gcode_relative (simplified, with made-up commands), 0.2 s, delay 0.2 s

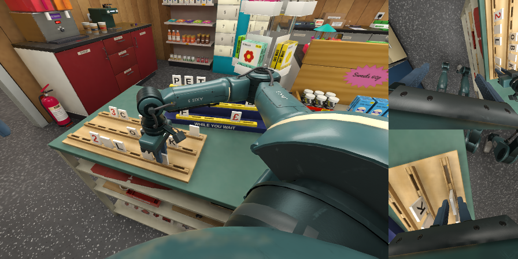R 404 -200 66, 1 0 -100, -47 88 0, 22. L 448 106 307, 0 0 -100, 0 -100 0, 110. Base. Head -43 41. Camera 91 -57 472, 55 -51 -66, -68 -73 0

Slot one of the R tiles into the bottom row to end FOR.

T1 G91 G1 X0.0 Y0.0 Z0.0 A0.0 B0.0 C0.0 S0.0
